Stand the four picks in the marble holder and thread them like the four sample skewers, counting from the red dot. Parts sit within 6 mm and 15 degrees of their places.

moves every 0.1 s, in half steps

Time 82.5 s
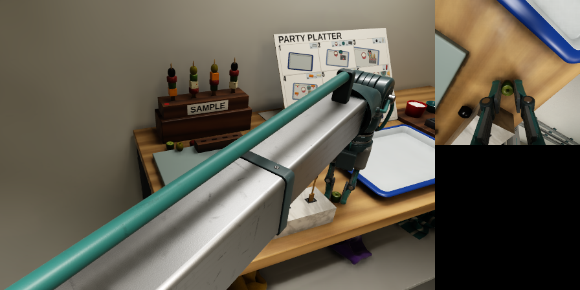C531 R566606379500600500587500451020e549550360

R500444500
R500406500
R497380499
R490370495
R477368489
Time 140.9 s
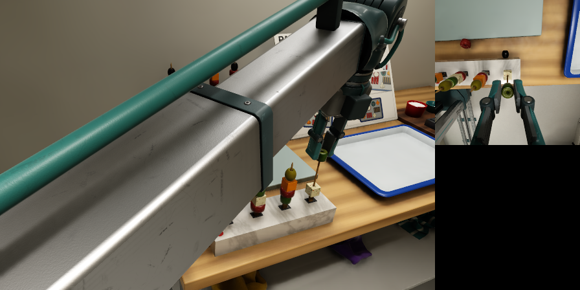C531 R547574368495599512593500536020e534522343

R500586500
R499574498500500500511
R499548498
R499526498
hold
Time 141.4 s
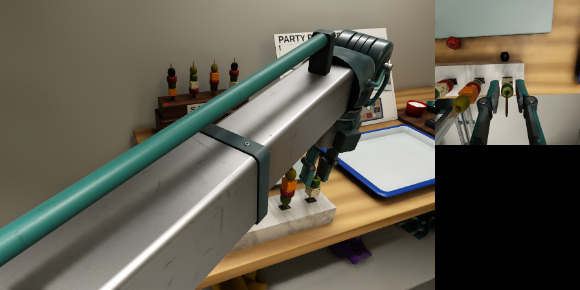C531 R547587368495599512593500536030e534534343

hold
hold
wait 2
R500470500497500499500
R500440500495500498503
R500402500487500494500
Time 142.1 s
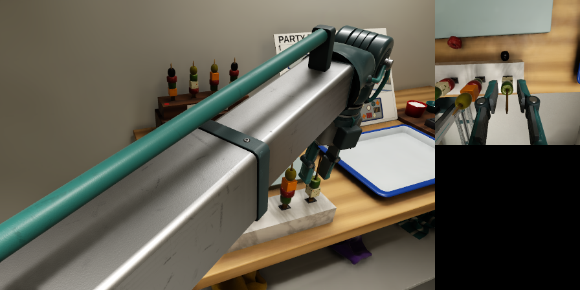C531 R547584368495599511593500536031e534531343

R494388500479500491505
R466412511474498488500
R433456521472498487503
R407508530470498488500
R394544535470498488500
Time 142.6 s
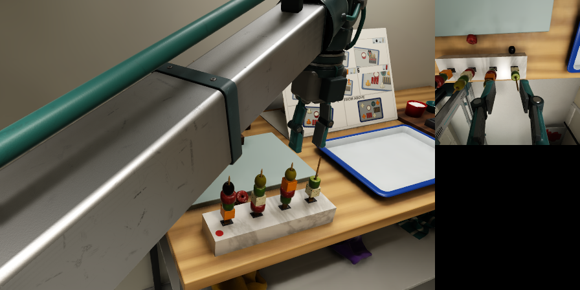C531 R539570371503600495593499537038e524518354

R390564537468500488500
R389574535468498488505
R397584532470498488500
R408594523470498488500
R437598513475500490500
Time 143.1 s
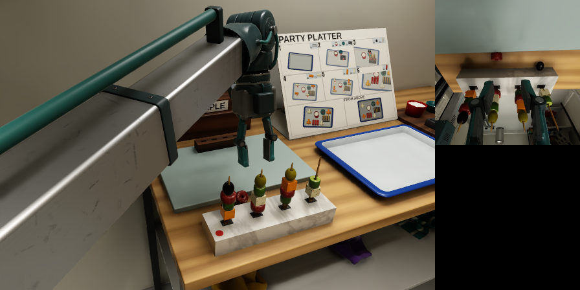C531 R518585378511596474593500538043e501533370

R463592503478500493500
R482566498485500495500
hold
hold
hold
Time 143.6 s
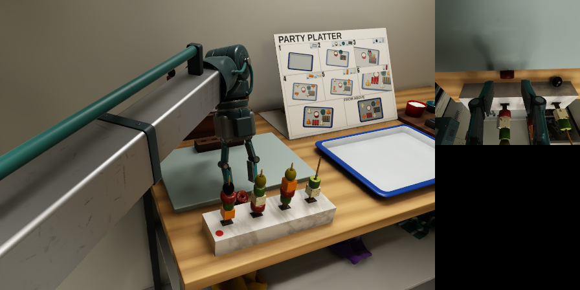C531 R513597378515592464593500538043e495546376

hold
R504516492501498502500
R506532487
R506542483500498500500
R507540485500498500478
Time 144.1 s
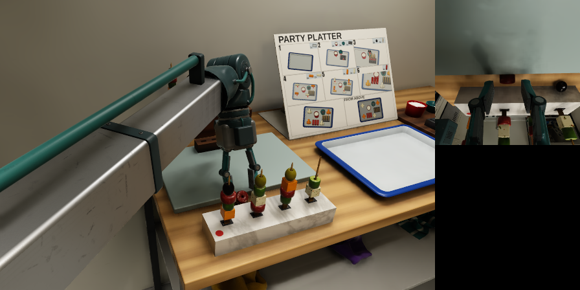C531 R514602376515592464592500539043e495549374

R505528490
R504516494
R501508497
hold
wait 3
R502480495499498498500
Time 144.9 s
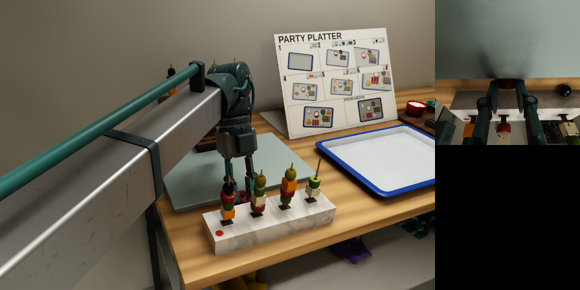C531 R515604375515592465592500539026e496552373

R505452490496496495500
R506424487490488489500
R507410485482480481500
R512406485478474476500
R516404486473472474500
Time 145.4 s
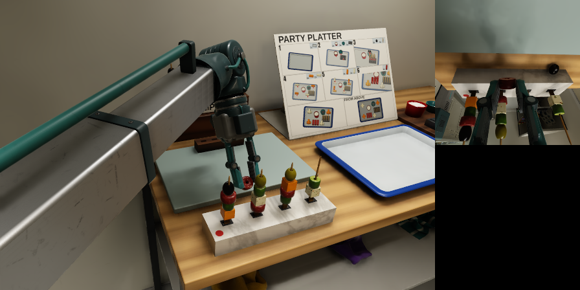C531 R516593373523589461589497546026e491543373

R527406488472472472500
R540410492471474473500
R550414496469474473500
R559420497469474473500
R565424497467476474500
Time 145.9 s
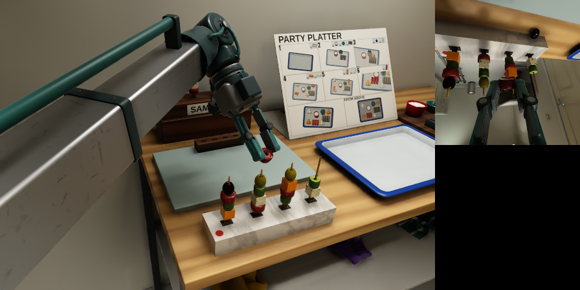C531 R522575371547574452577492563026e487535376

R570430498467476474500
R577442495467478474500
R585460492468478476500
R586486490468480478500
R578506490472482481500
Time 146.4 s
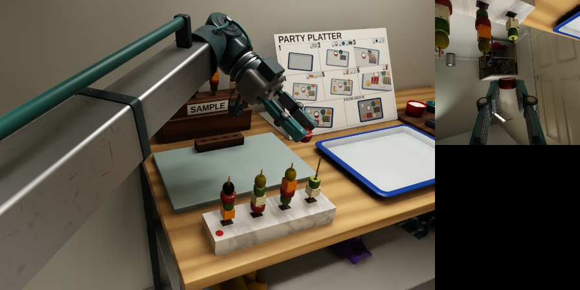C531 R537563370566553446565496576026e491536378

R553512493480488486500
R530508495
hold
hold
hold
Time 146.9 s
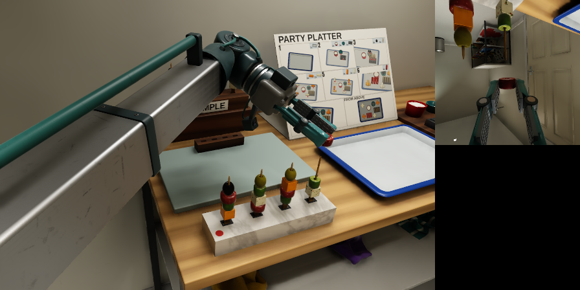C531 R546564369573542446560500580026e495542377

hold
R498502501
R498508501
R498512501
R500514500
R500514500
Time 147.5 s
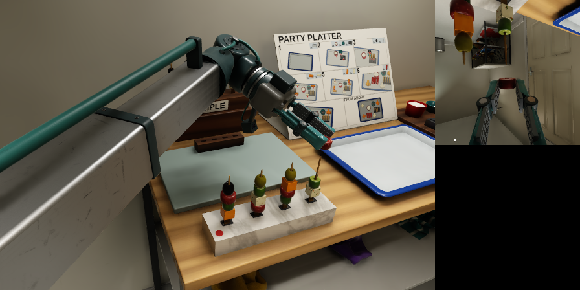C531 R546566369573542445560500580026e494544377

R500514500
R500516500
R500516500
R500516500
R500516500
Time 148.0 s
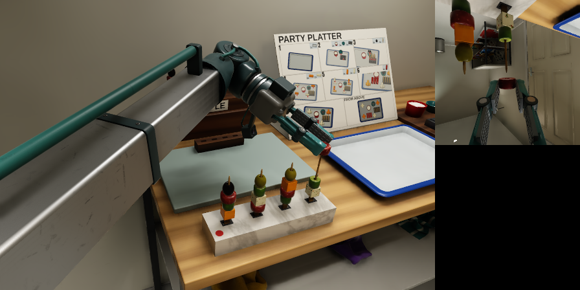C531 R546569369573542445560500580026e494546377

R500516500
R500516500
R500516500
R500516500
hold
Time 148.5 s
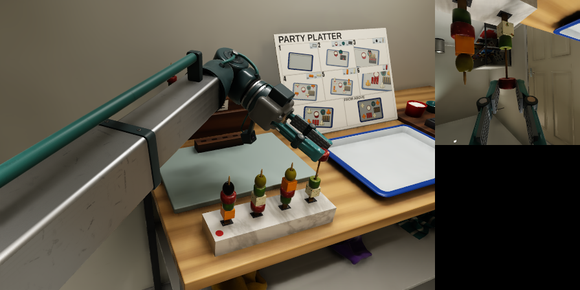C531 R546572369573542445560500580026e494549377

hold
R500502500
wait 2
R500526500
R500550500
R500562500
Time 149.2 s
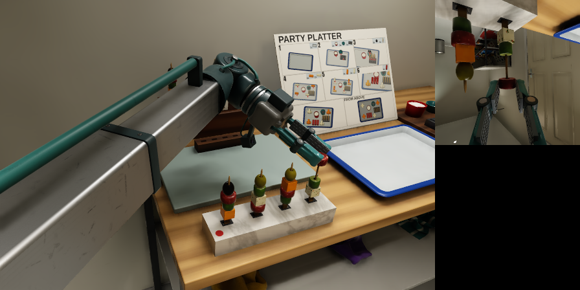C531 R546576369573542446560500580026e494553377

R500558500500500500510
R500540500
hold
hold
hold
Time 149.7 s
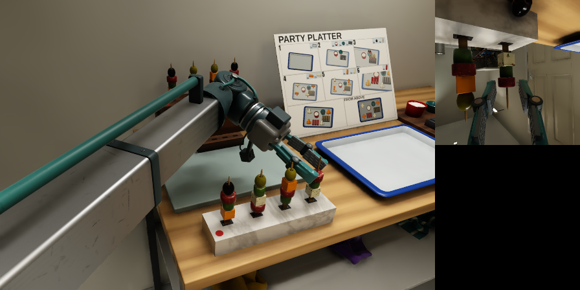C531 R546583369573542445560500580036e494559377

hold
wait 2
R500468500
R500438500501500502500
R498416505508504505500
R495422510517510511500
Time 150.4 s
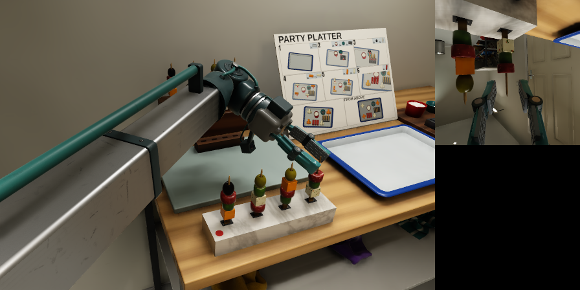C531 R546576369572543446560500580036e495552377

R492462520525516516500
R490504529531520520500
R487538535534524524500
R488552536535526525500
R487558535536528527500
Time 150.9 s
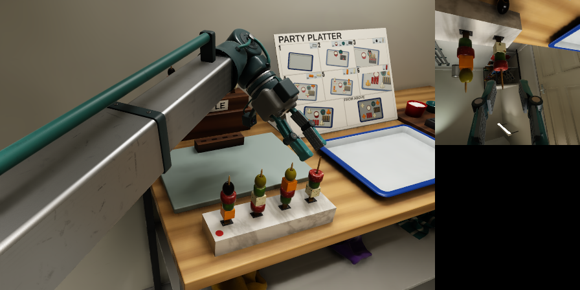C531 R544576374558563448571493570036e500542381

R487560533534528528500
R487560533534530528500
R487560533532530529500
R488560530532532529500
R489560528530532529500
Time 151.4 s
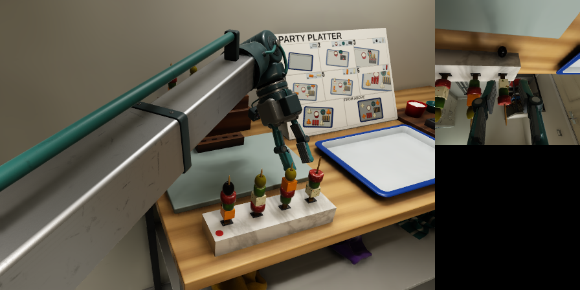C531 R541588381534583455585493552036e511542384

R493560515527530526500
R496558506524526523500
R500542500514518516500
R501524497508510510500
hold
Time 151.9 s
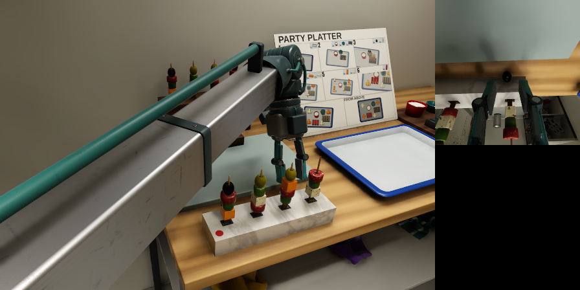C531 R541598382515592464593500537036e520547382

hold
hold
R500500500
hold
R499490503504500499500
R496472508510502498500
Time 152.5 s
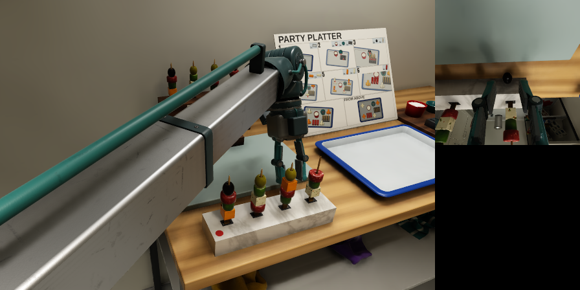C531 R541598383514592464593500537036e520547381

R494466502520502497500
R493476488533504496500
R498496477539504496500
R502518478541504495500
R503524486533504496500
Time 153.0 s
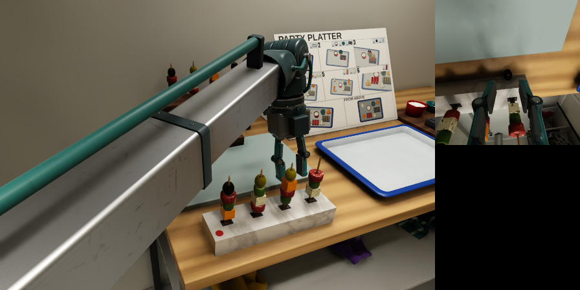C531 R540595380516597483594491534036e518541369

R502520495521502499500
hold
hold
hold
hold
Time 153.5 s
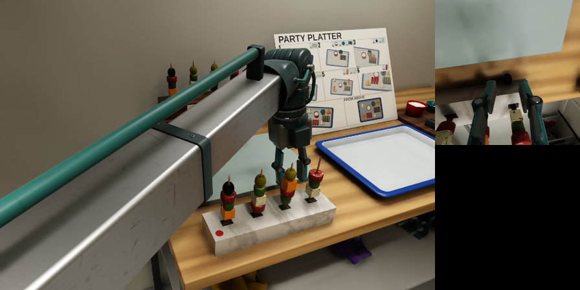C531 R540597380516598492594487532036e517543363

R504518499
R505536496500498500500
R507548495
R507546495500498500478
R506534498
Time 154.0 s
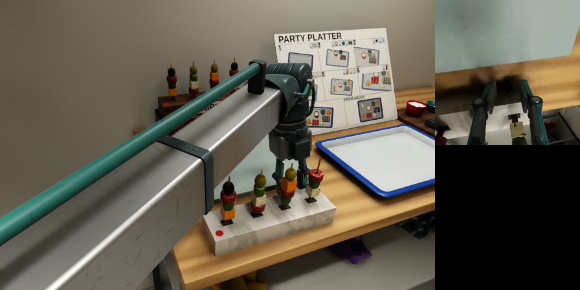C531 R541604379516598492594487533036e518548363

R504520499
hold
hold
hold
hold
hold
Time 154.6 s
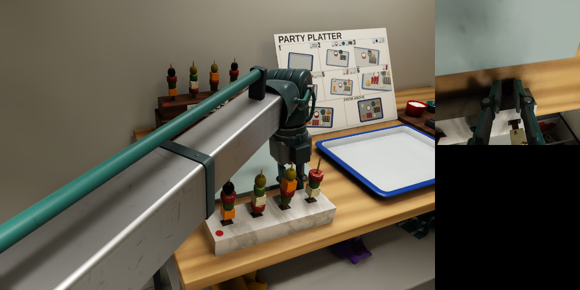C531 R542606379517598492594487533019e519551363

R499472503
R498444505
R498424507510500503500
R498424507519500506500
R498434507533500507500
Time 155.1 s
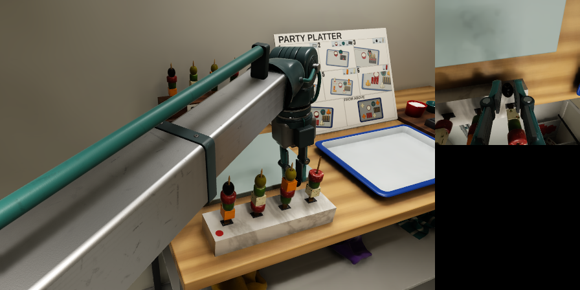C531 R541595380515599498594487532019e519542362

R498444507540500509500
R496450508547502510500
R498452507549502512500
R498454507550502514500
R498452505548500514500
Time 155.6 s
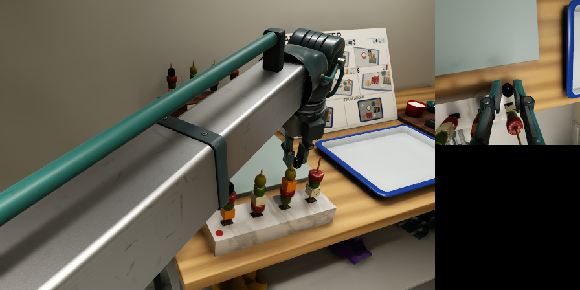C531 R541585382508595529595484526019e521534347

R499452503548500514500
R500452500549500516500
R502454495549500516500
R505454492549500516500
R507458485549500516500
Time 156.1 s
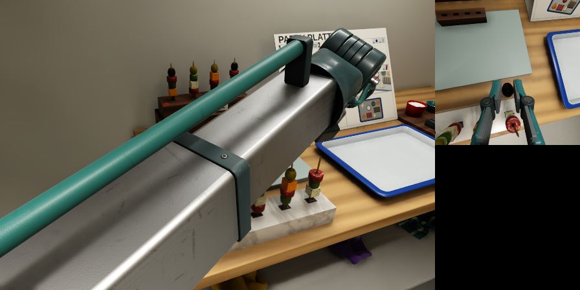C531 R541576381499583556597486522019e525533331

R510460481549500516500
R511462477549498516500
R513466472549498516500
R514470469547498519500
R515474465547498519500
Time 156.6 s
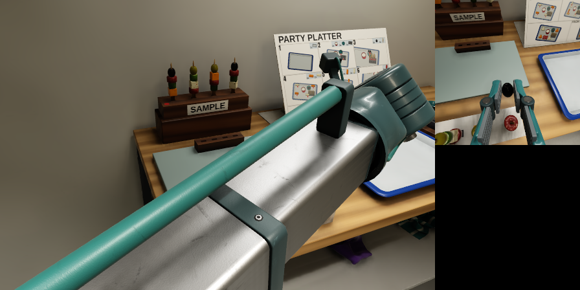C531 R543568376490557582598491519019e530538315

R517480464547498519500
R516488462547496519500
R518496461547496519500
R518502461546496519500
R518508461542496516500
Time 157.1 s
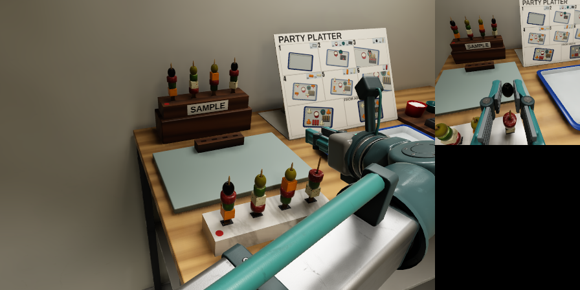C531 R546567369482526595598498519019e536551301

R518512463537496514500
R513510472525498510500
R507506485
R502504495505500502500
hold
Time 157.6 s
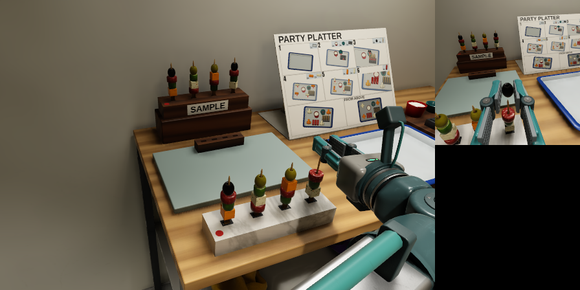C531 R548568364480512597598500520019e539561295

R500500500
hold
R500502500
R500508500
R500512500
R499514503
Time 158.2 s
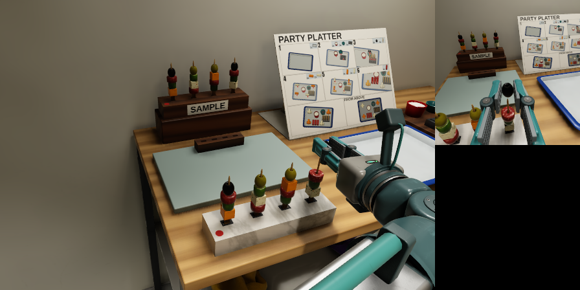C531 R548569364480512597598500520019e539562295

R499516503
R498516501
R500516500
R500516500
hold
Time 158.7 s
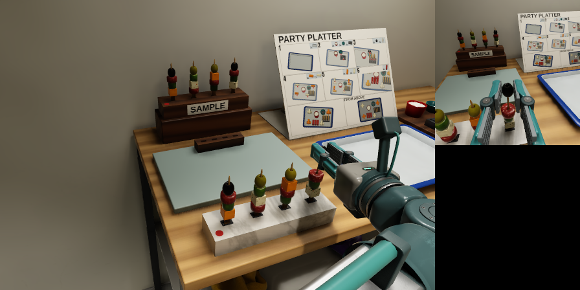C531 R548572364480512597598500520019e539564295

hold
hold
hold
R500518500
R500534500
R500542500
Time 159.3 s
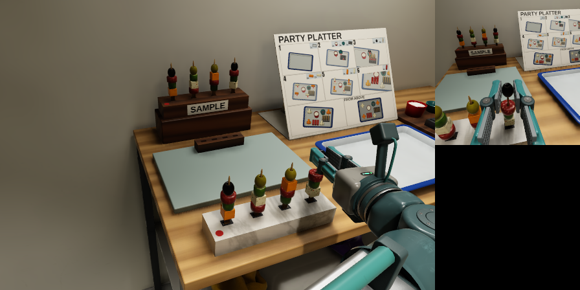C531 R548574365480512597598500520019e539567295

R500538500500500500510
R499526498
hold
R502506499
hold
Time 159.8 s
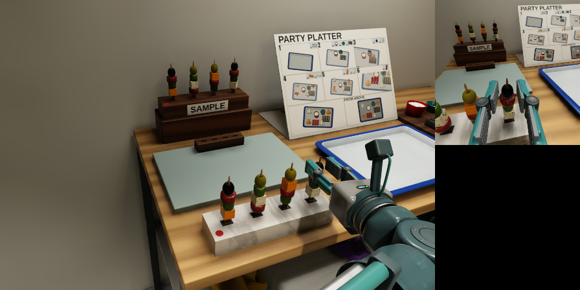C531 R548580364480512597598500520029e539571295

R500502500
hold
hold
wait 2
R500472500
R500448500498500501500
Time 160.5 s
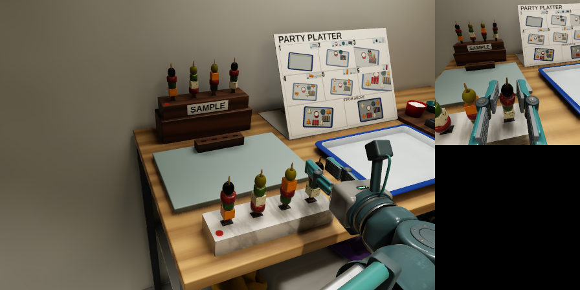C531 R548580364480512597598500520029e539571295

R499440498486500497500
R497452497472500493500
R496466495460500491500
R495474493454500491500
R494478489452500490500
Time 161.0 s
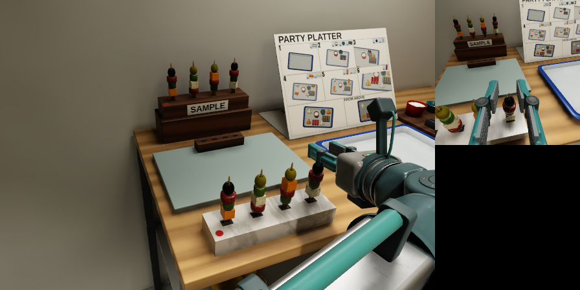C531 R548570364481530593598500520029e538554296

R493480488452500490510
R493482486452500490500
R490482485453500490519
R487486481453500490500
R486488480451500488511
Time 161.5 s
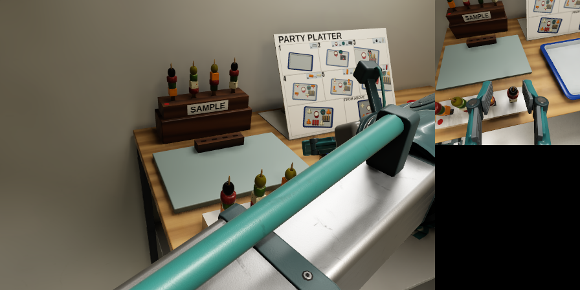C531 R546567361483560578598500521048e536536301

R485488478451500488500
R485490478452500490512
R485490478452500490500
R485490478452500490512
R485492478452500490500
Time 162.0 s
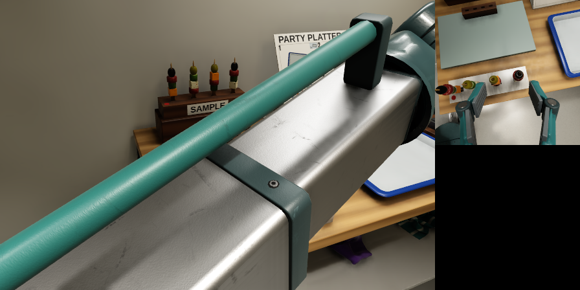C531 R543565357488583554598500521070e531523310

R485492476451500488512
R485492476451500488500
R485490476451500488512
R485488476452500490500
R485490478453500490509
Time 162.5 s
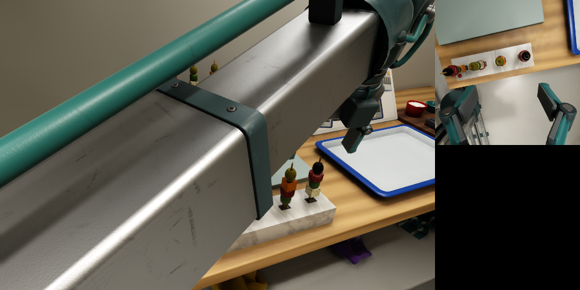C531 R540563352495597523598500520091e526514321

R486490480456500491500
R489492483463500492500
R491492488475500495500
hold
hold
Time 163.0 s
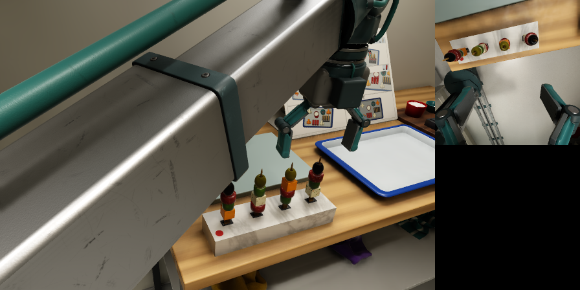C531 R538561349500600501598500520096e522511330

hold
hold
hold
hold
hold
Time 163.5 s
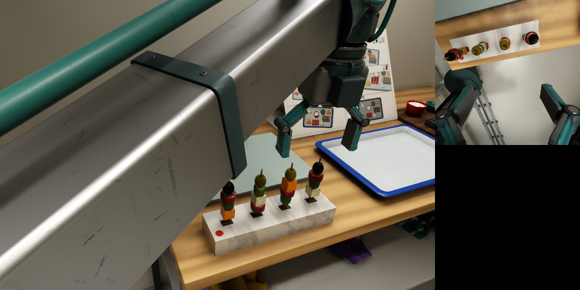C531 R537561349500600500598500521096e522511330

hold
hold
hold
